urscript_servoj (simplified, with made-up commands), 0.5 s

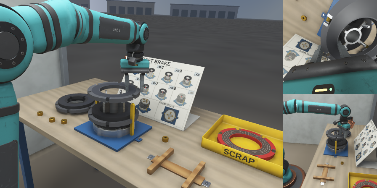R joints 13 3 93 0 83 -33, 676 -140 187, 0 -1 -100, -35 94 0, 48. Camera -147 -336 482, 92 18 -35, 21 -98 4
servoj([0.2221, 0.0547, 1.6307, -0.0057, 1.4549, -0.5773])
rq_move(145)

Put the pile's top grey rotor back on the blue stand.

servoj([0.2252, 0.0624, 1.7059, 0.0080, 1.3803, -0.5832])
rq_move(168)
